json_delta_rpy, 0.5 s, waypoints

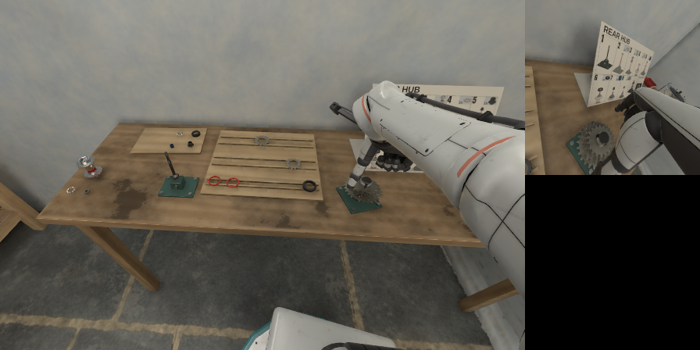R 554 -15 125, 1 0 -100, 75 -66 1, 99, tips 21 -15 175, 22 148 176, 9 62 106, -14 57 94, -30 56 84. Base. Camera 18 177 604, 67 17 -72, 25 -97 0

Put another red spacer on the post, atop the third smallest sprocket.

{"arm": {"position": {"x": -7.5, "y": 55.7, "z": 3.4}, "rotation": {"roll": -0.1, "pitch": 0.0, "yaw": 5.3}, "grip": 0.51, "thumb": {"thumb_x": 0.2, "thumb_y": 22.3, "thumb_z": 2.0}, "index": {"index_x": 0.1, "index_y": -19.1, "index_z": 1.9}, "middle": {"middle_x": -0.2, "middle_y": 0.1, "middle_z": -0.2}, "ring": {"ring_x": -0.1, "ring_y": 0.0, "ring_z": -0.8}, "little": {"little_x": 0.3, "little_y": 0.0, "little_z": 0.2}}, "base": {"forward": 0.0, "left": -0.1, "turn_left": 0.0}}
